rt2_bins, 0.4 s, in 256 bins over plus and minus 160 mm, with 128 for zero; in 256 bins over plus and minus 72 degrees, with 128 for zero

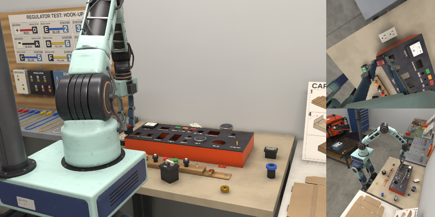R 539 221 119, 0 0 -100, 97 -22 0, 32. Base. Camera -578 -494 560, 86 43 -28, 43 -90 -6

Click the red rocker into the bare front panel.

0 155 114 127 127 129 147 217 128 128 128
